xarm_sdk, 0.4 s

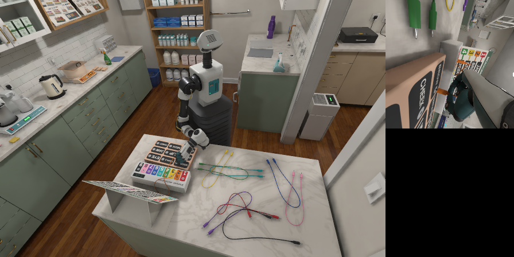R 302 -463 948, -45 -76 -46, 86 -50 0, 0, tips 16 39 107, 19 54 110, 7 45 63, -10 43 56, -22 42 51. Base. Camera 1050 -645 1898, -67 30 -68, 48 87 -9
arm.set_servo_cartesian([302.4, -463.5, 948.3, -179.9, 62.4, 59.8])
arm.set_gripper_position(0)
arm.move_thumb(15.5, 39.0, 106.8)
arm.move_index(18.6, 54.0, 110.1)
arm.move_middle(6.7, 44.8, 62.9)
arm.move_ring(-9.8, 43.4, 55.6)
arm.move_little(-21.9, 41.6, 50.6)
base.move(0.0, 0.0, 0.0)

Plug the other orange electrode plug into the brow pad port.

arm.set_servo_cartesian([301.4, -462.1, 938.2, -179.7, 62.2, 59.9])
arm.move_thumb(19.5, 57.0, 94.8)
arm.move_index(22.7, 35.0, 96.1)
arm.move_middle(6.6, 44.6, 62.7)
arm.move_ring(-9.9, 43.6, 55.5)
arm.move_little(-21.5, 41.6, 50.6)
base.move(0.0, -0.1, 0.0)
